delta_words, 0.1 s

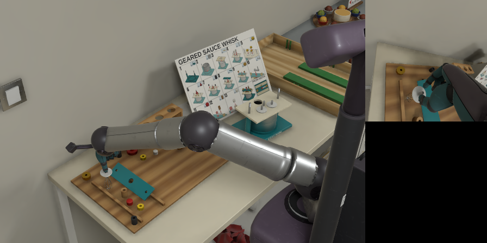R -274 1131 1205, 0 100 0, -17 0 99, 7, tips 15 31 124, 15 63 125, 6 43 74, -10 40 66, -21 39 59. Base. Camera 1248, -1 62 79, 100 1 0

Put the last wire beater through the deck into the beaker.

R down 9 near 1 close 1t500500500i500499500m500499500r500500499l500500500 B500500500
